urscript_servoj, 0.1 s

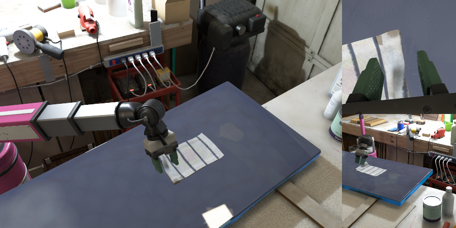R joints 38 108 124 138 -20 -87 42, 547 -559 1013, 6 -48 -88, -99 -12 0, 50. Camera 284 -1126 1867, 31 64 -71, 90 -43 1
servoj([0.6680, 1.8932, 0.124, 0.138, -0.3481, -1.5250, 0.7384])
rq_move(120)

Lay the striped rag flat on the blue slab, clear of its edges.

servoj([0.6510, 1.9042, 0.142, 0.156, -0.2881, -1.6090, 0.7414])
